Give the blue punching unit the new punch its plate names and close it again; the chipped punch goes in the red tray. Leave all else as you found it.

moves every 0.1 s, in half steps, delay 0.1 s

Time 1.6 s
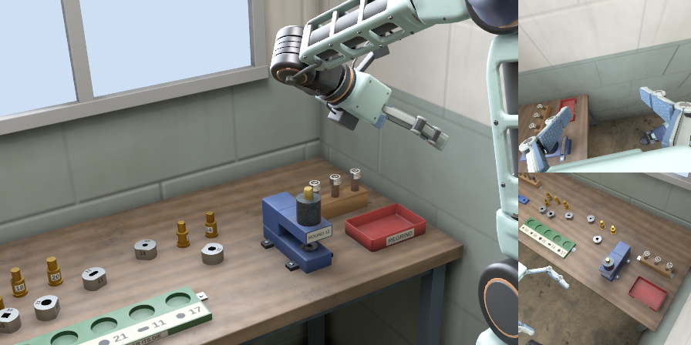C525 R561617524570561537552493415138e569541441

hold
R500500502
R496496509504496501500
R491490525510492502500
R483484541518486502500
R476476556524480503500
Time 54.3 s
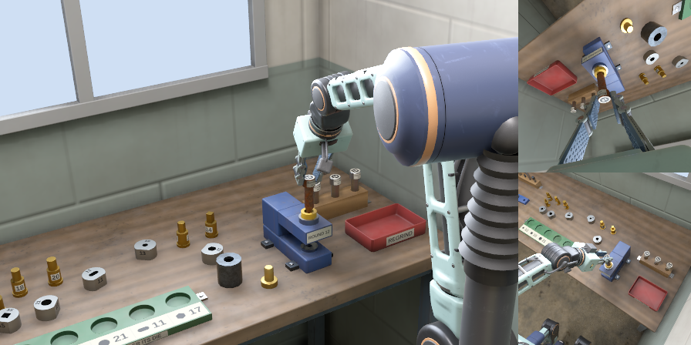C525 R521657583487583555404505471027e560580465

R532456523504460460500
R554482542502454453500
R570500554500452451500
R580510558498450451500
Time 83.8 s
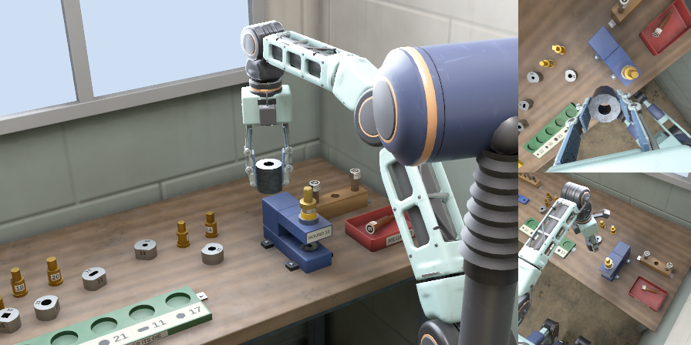C525 R505658578500600500599500511053e553601505

R574506528500470498500
R555520520500478498500
R529536510500488500500
R509546504
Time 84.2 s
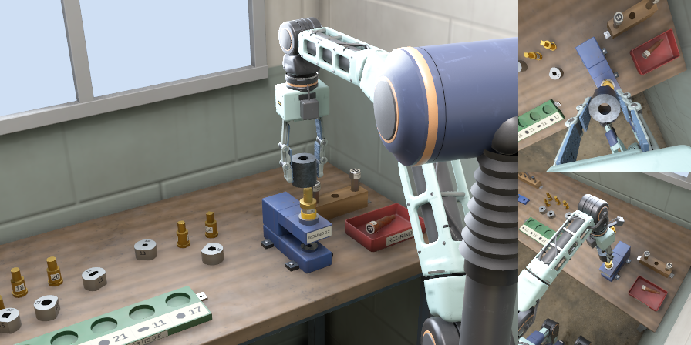C525 R520661584500600500595500531053e559601506

R500542500
R500532500
R500514500
hold
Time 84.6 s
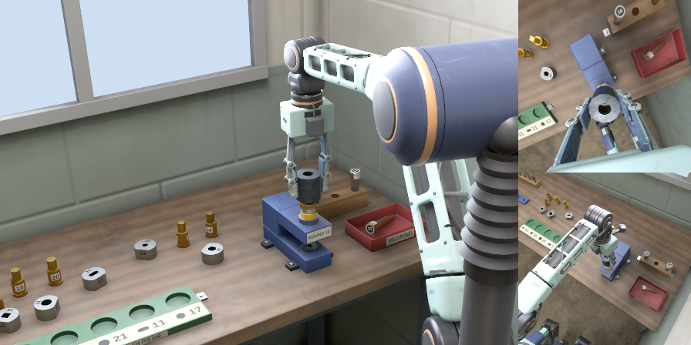C525 R520670584500600500595500531053e560601506

R500498500
hold
hold
R500506498
R500516500
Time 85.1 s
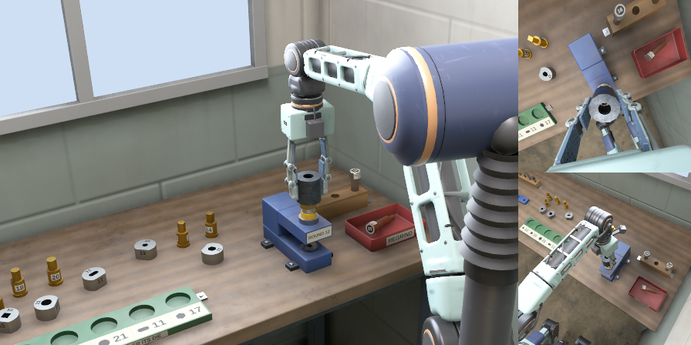C525 R520671584500600500595500531053e560601506

R500524500500500498500
R500526500
R500526500
R500526500
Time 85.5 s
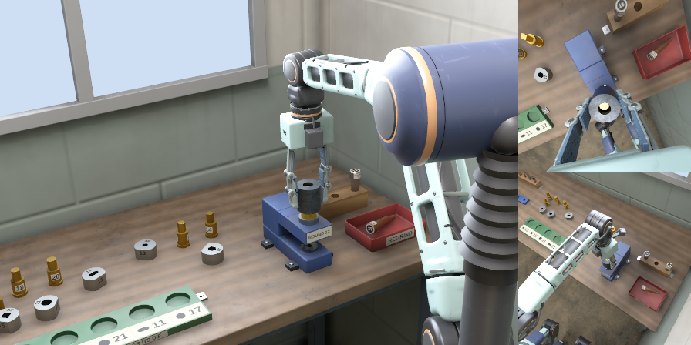C525 R520677584501600500595499531053e560601507

R500522500
R500516498
R500510498
R502508500
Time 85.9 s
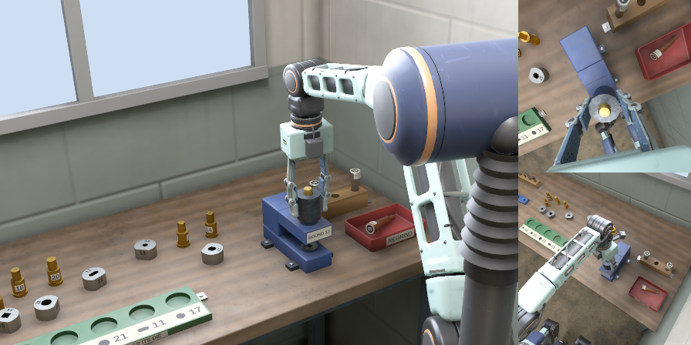C525 R520681584500600500595500531053e560601507

hold
hold
R500504498500546500500
R500504498500592500500
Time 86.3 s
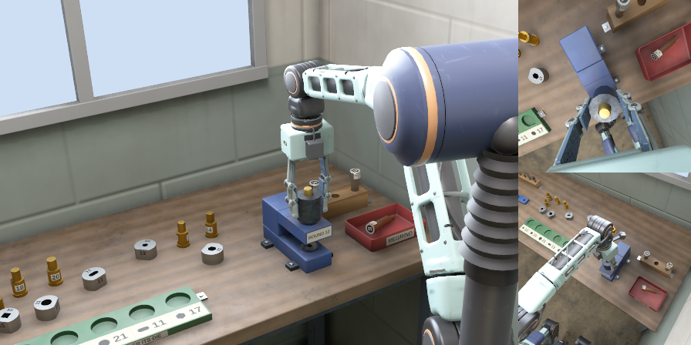C525 R520681584500600500598500519053e560601507

R500504498500612502500
R500504500502614502500
R500504500502614502500
R500502500502614502500
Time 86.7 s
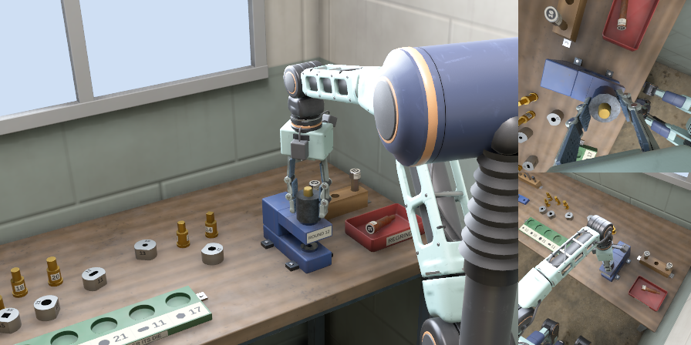C525 R520681584501600500573500432053e556600505

R500502500502614502500
R500502500502614502500
R500502500502612500500
R500502500504612501500
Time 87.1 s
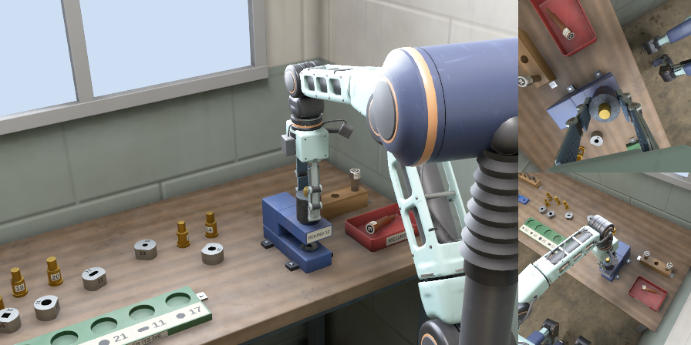C525 R520681584500600499498499400053e551600504

R500502500504614501500
R500502500504614501500
R500502500502610498500
R500502500502610498500
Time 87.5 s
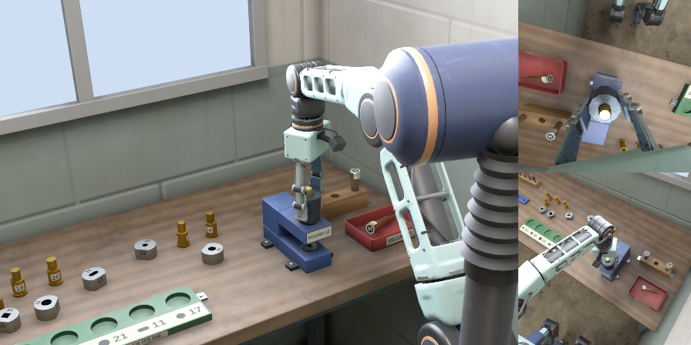C525 R520681584499600500424499436053e548600502

R500502500502612498500
R500502500502612498500
R500502500500612498500
R500502500500612498500
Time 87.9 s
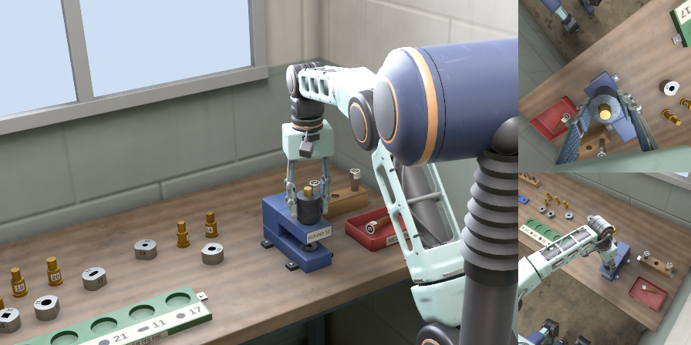C525 R520681584499600500400499504053e543600500

R500502500502612500500
R500502500502610500500
R500502500502610500500
R500502500502614500500
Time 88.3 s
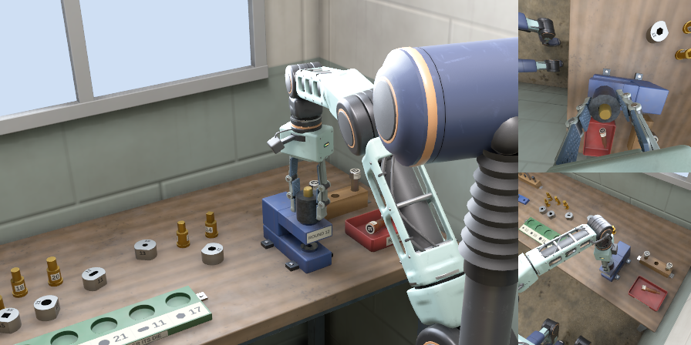C525 R520682584500600500436500577053e539601499

R500502500502612502500
R500502500502610502500
R500502500504610501500
R500502500504612499500
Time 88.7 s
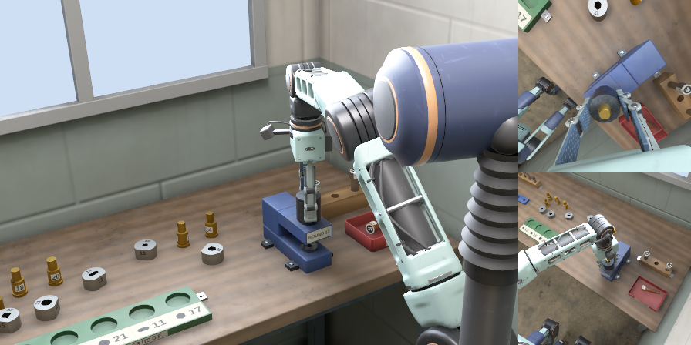C525 R520682584500600499525501597053e535602499

R500502500502614498500
R500502500502614500500
R500502498504612499500
R500502498502604498500
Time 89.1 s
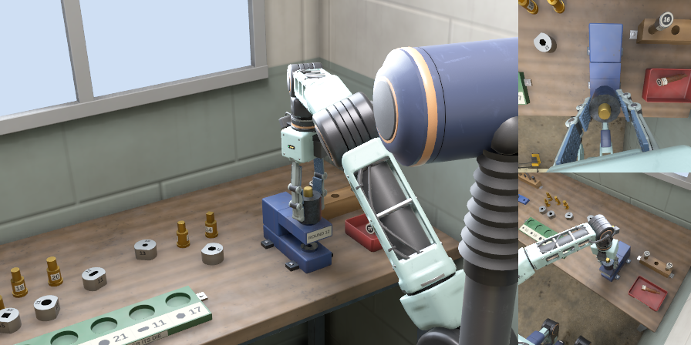C525 R520682584499600500584501555053e530604498

R500500498502574498500
R500502498500540498510
R500502498500518498500
hold
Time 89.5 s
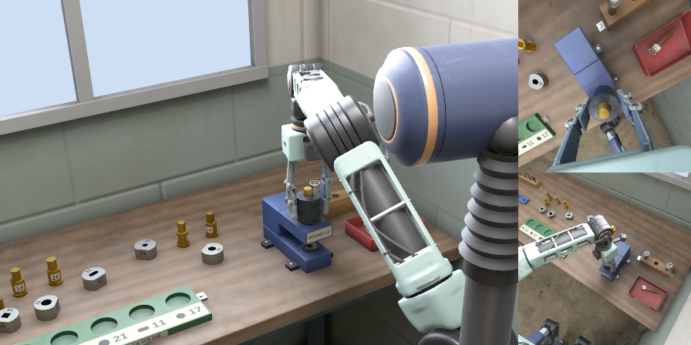C525 R520682584500600500598500519063e528605497

R500500502
hold
hold
hold
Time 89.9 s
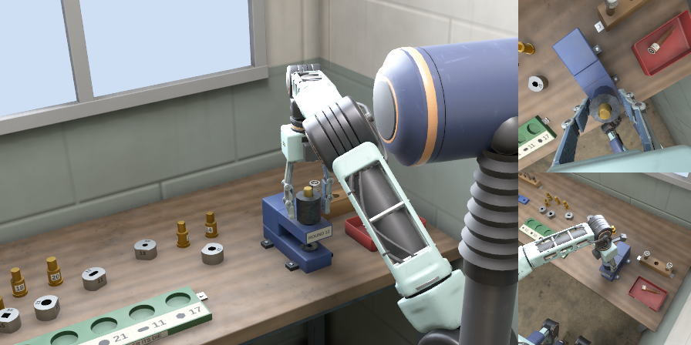C525 R520682584500600500598500519063e527605497

R500500500498452500500
R500500500498404500500
R502500500498388500500
R500500498500386500500
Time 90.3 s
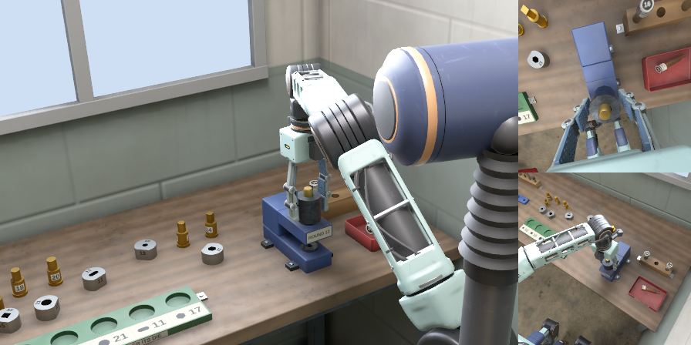C525 R520682584500600500573500569063e531603498

R500498500500388500500
R500498500498386498500
R500500502498386498500
R500500500498388500500
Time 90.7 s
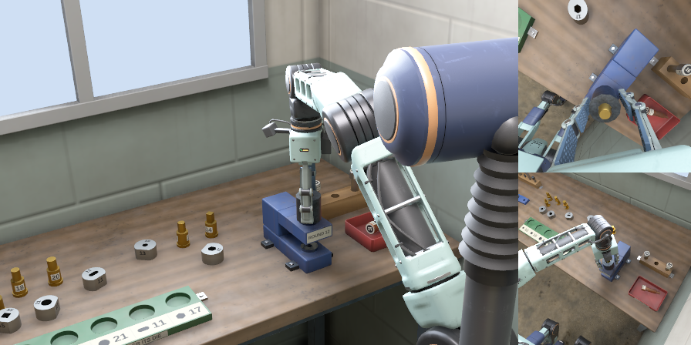C525 R520682584501600500496500600063e536602499

R500500498498388500500
R500500500498388500500
R500500500498388500500
R500500500498388500500
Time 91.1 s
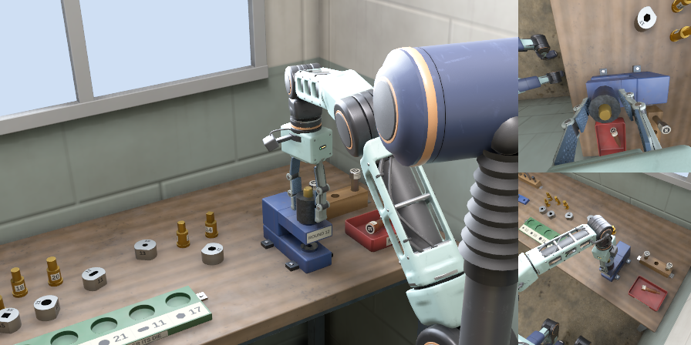C525 R520682584500600500423500563063e540600500

R500500500498386500500
R500500500500386500500
R500500500500386500500
R500500500498388500500
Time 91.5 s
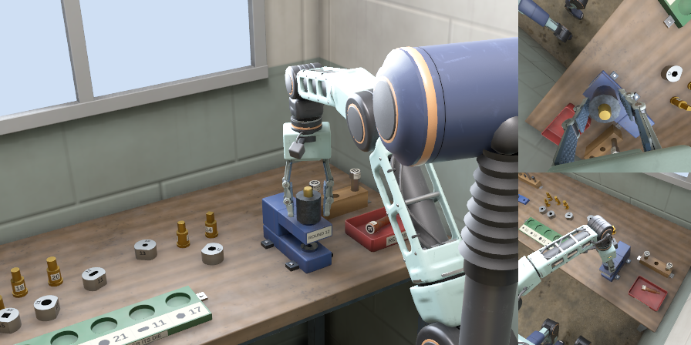C525 R520682584500600500404500473063e545600501

R500500502498386498500
R500500500498388498500
R500500498498388500500
R500500500498388500500
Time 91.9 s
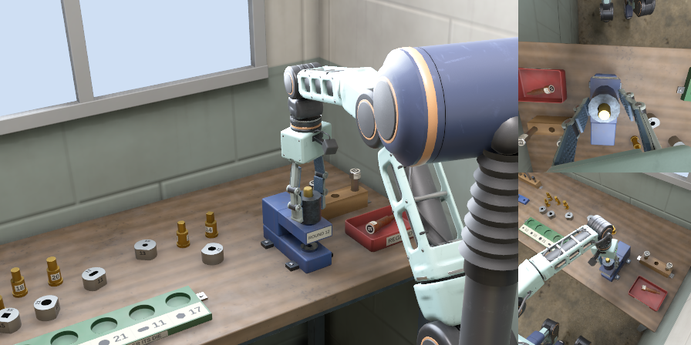C525 R520682584500600500448500415063e549600502

R500500500500388500500
R500500500500388500500
R500500500498386500500
R500500500498386500500
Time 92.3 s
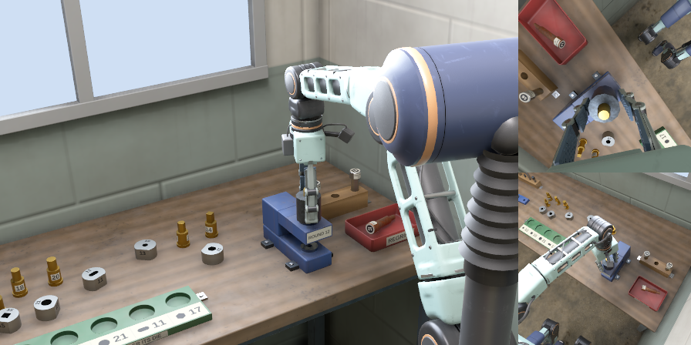C525 R520682584500600500540500408063e553600504

R500500500500388500500
R500500500500388498500
R500500500500386498500
R500500500498388500500
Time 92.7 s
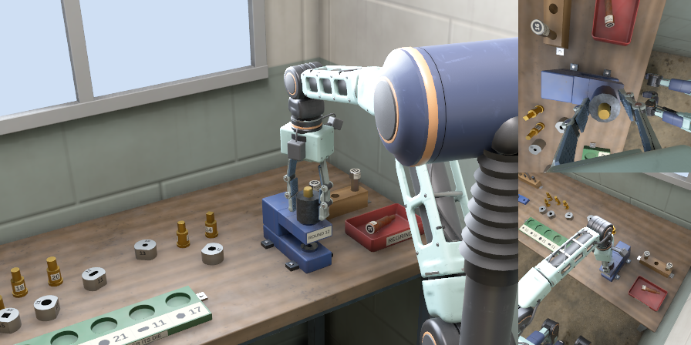C525 R520682584500600500595500469063e557601506

R502500498498388500500
R500500500500392500500
R500500500500426500500
R500500500500462500479
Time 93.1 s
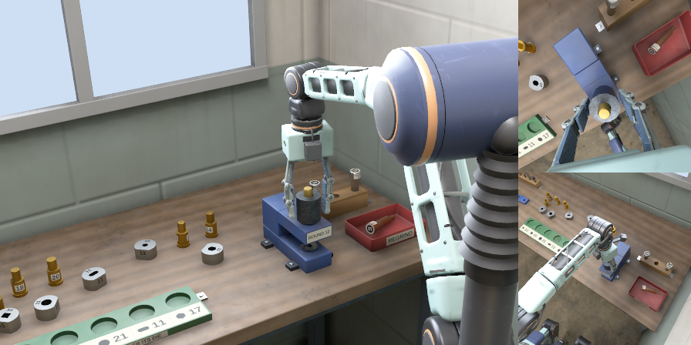C525 R520682584500600500594500534063e561602507

R500500500500484500500
hold
hold
hold
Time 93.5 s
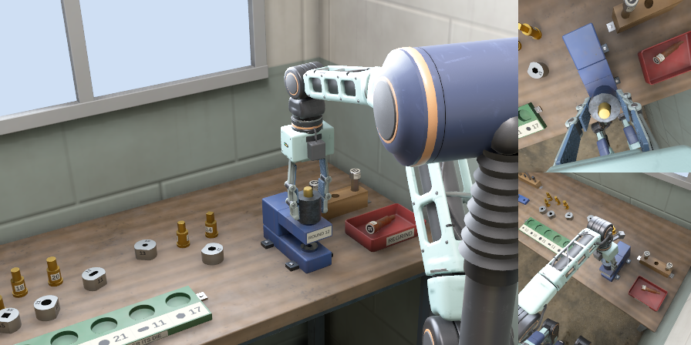C525 R520682584500600500592500538053e561602507

hold
hold
hold
R500500500500546500500
R500500500500594500500
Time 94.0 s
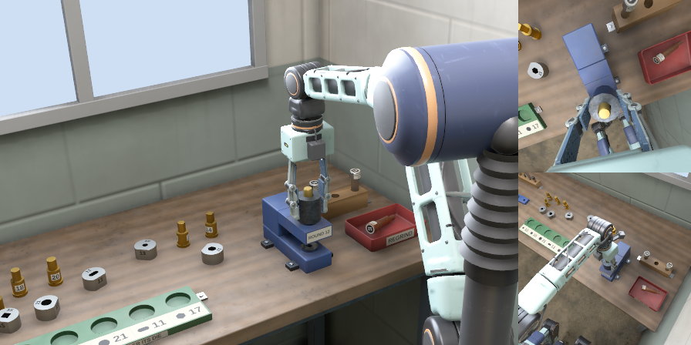C525 R520682584500600500594500534053e561601507

R500500500500612500500
R500500500502614500500
R500500500502614500500
R500500500502612502500
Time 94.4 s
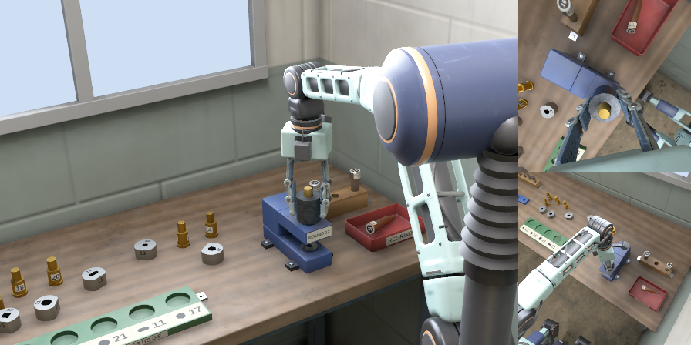C525 R520682584501600500588499453053e556601505

R502500500502612502500
R502500500502614502500
R502500500504614501500
R502500500504614501500
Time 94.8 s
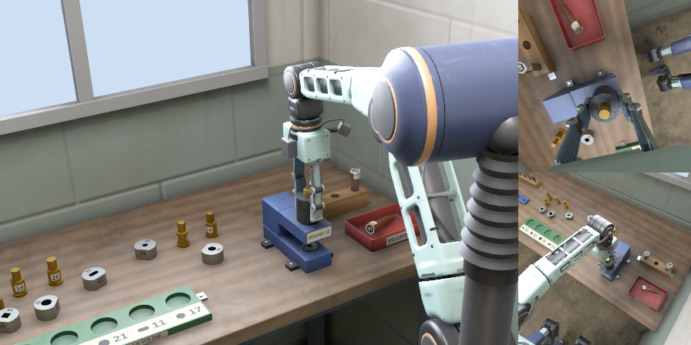C525 R520682584500600499512499401053e552600504

R502500500504612501500
R502500500504612501500
R500500498504614499500
R500500498502614498500
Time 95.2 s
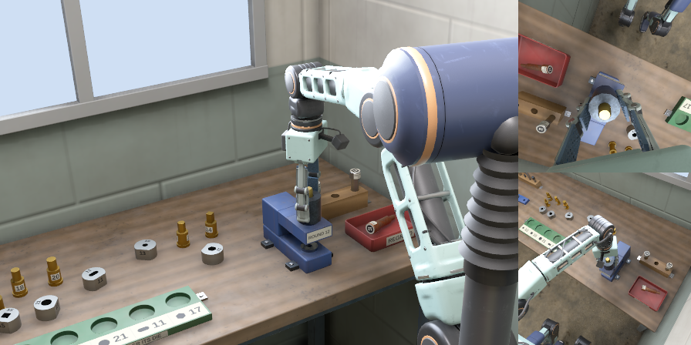C525 R520682584499600499443499418053e548600502

R500500498502614498500
R500500498502614498500
R500500498502612498500
R500500498502612498500
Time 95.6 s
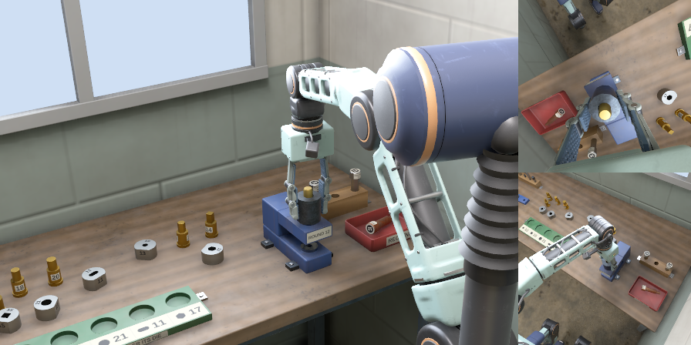C525 R520682584499600500400499490053e544600501

R500500498502612498500
R500500498500612500500
R498500498500614500500
R498500498502614500500
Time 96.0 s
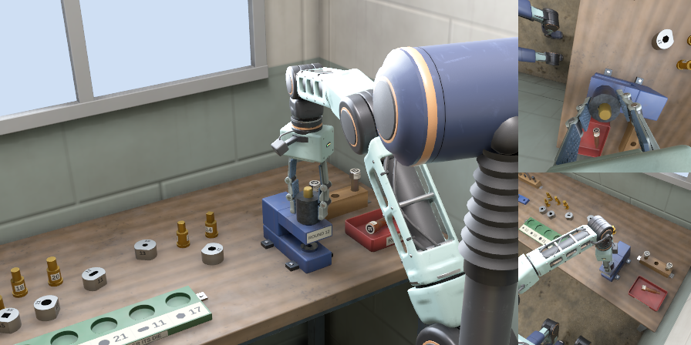C525 R520682584500600500435500576053e539601499

R498500500502612500500
R498500500502612500500
R498500500502612502500
R498500500504612501500
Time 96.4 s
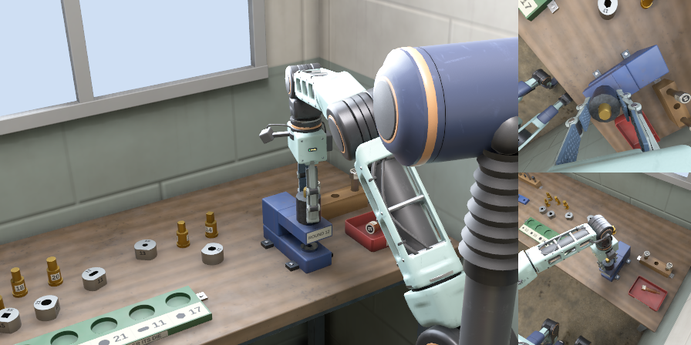C525 R520682584500600499503501600053e535602499

R498500500504612501500
R498498500504612501500
R498498500504614499500
R498498500504608499500
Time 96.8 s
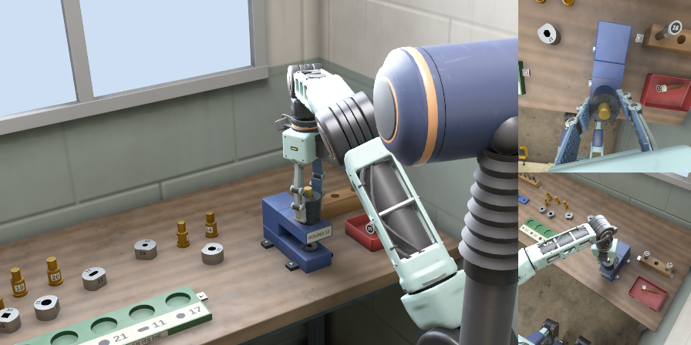C525 R520682584499600499577501564053e530604498

R498498500502574498500
R498498500502538498510
R498498500502516498500
hold
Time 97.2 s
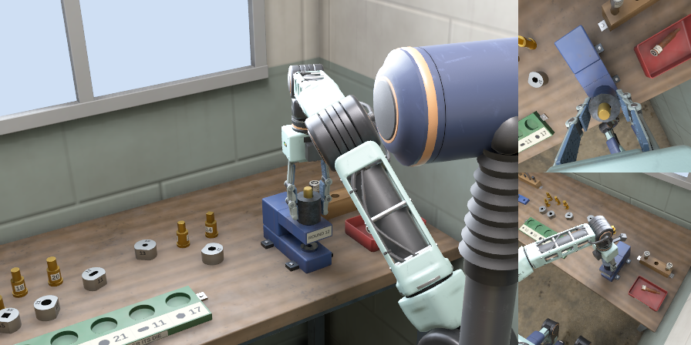C525 R520682584499600500598501521058e528604497

hold
hold
hold
R502502500498454498500
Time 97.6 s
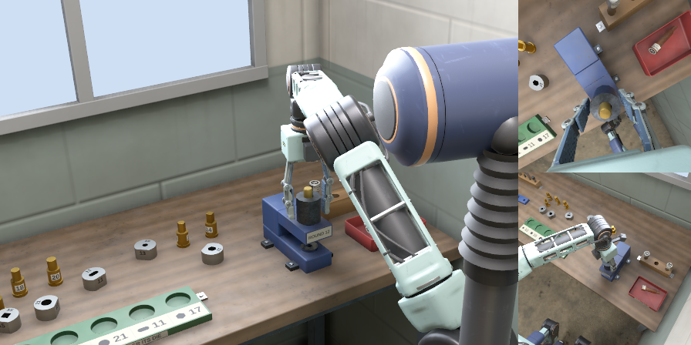C525 R520682584500600501598500520063e528604497

R502502500498406498500
R500500502498388500500
R500498500498388500500
R500500500498386500500
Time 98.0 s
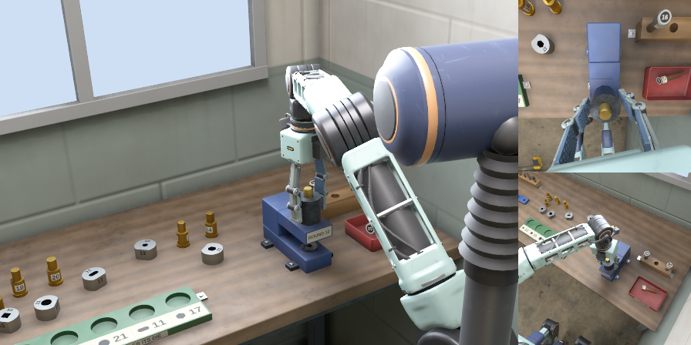C525 R520682584500600500547500588063e532603498

R500500500498386500500
R502500500500388500500
R500498500500386500500
R500500500498386500500
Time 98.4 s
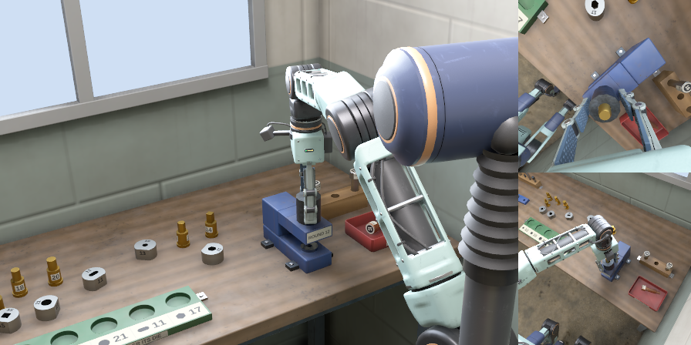C525 R520682584500600500465500594063e537601499

R500500500498386500500
R500500500498386500500
R500500500500388500500
R500500500500388498500
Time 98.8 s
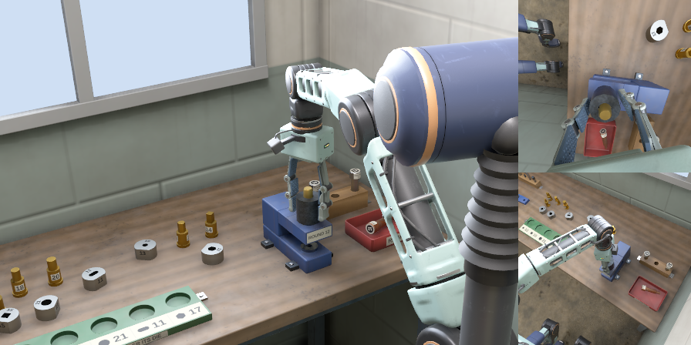C525 R520682584500600500406500535063e542600500

R500500500498388498500
R500500500498386500500
R502502500498386500500
R502500500498388500500
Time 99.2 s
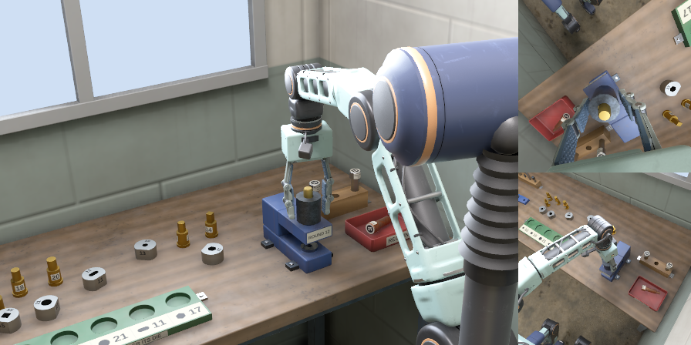C525 R520682584500600500408500462063e546600501

R500500500500388500500
R500500500500386500500
R500500500498388498500
R500500500498388498500
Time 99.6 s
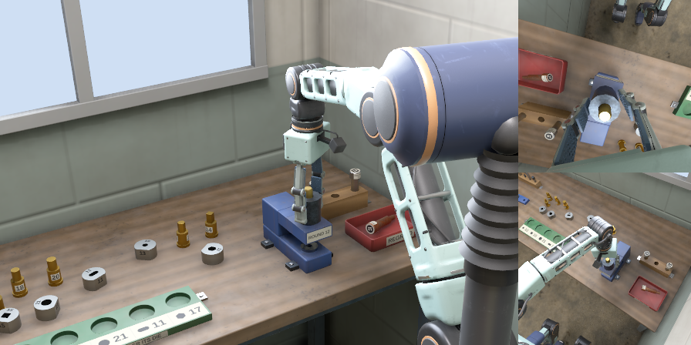C525 R520682584500600500478500403063e550600503

R500502500500388500500
R500500500500386500500
R500500500498388498500
R498500500498388498500
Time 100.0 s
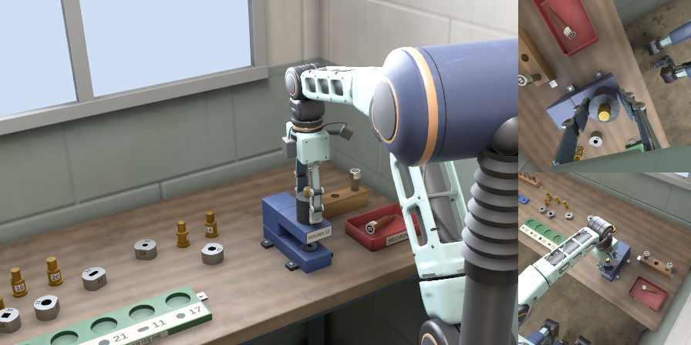C525 R520682584500600500549500413063e554600504

R500500500498386500500
R500500500500388500500
R500500500500388500500
R500500500498386500500
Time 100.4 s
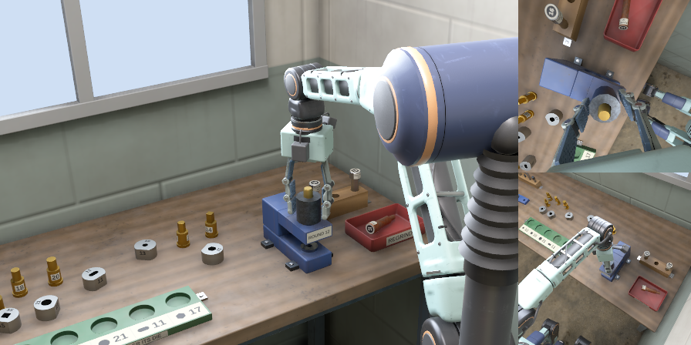C525 R520682584500600500600500491063e559601506

R502500500498394500500
R500502500500426500500
R500500500500460500479
R498500500500484500500
